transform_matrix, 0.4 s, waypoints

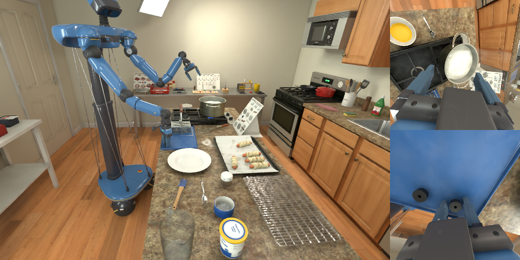R 636 -242 929, 0 0 -100, 82 -58 0, 37. L 607 439 1292, 49 21 -85, 87 -3 50, 94. Base. Camera 1213 -1338 1601, -29 86 -42, 94 33 2
right matrix: 0.576 0.818 0.001 0.636 0.818 -0.576 -0.002 -0.242 -0.001 0.002 -1.000 0.929; gripper: 0.037
left matrix: -0.078 0.867 0.493 0.607 0.978 -0.029 0.207 0.439 0.194 0.498 -0.845 1.292; gripper: 0.094
base: 0.000 0.000 0.000

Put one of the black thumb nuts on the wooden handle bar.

right matrix: 0.576 0.818 -0.003 0.635 0.818 -0.576 0.004 -0.242 0.001 -0.005 -1.000 0.930; gripper: 0.015
left matrix: -0.078 0.867 0.493 0.607 0.978 -0.030 0.207 0.439 0.194 0.498 -0.845 1.292
base: 0.000 0.000 -0.001
